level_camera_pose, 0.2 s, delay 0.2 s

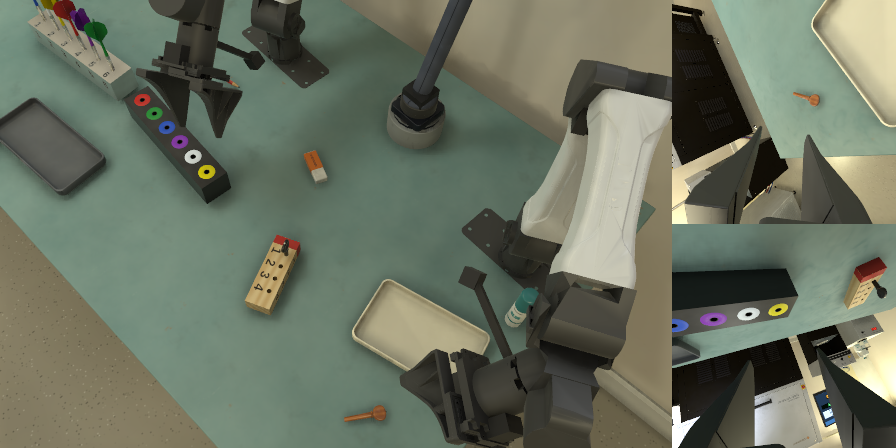R -206 736 587, -22 66 -72, 88 -18 -44, 68. L 106 727 187, -66 73 -14, 74 67 -3, 46. Camera 861, 0 87 49, 100 0 0
R448684397478566428588482456068 L527682297434573486574567497046

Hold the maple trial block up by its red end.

R463686380483572433591485461068 L524688295440579491569546444046
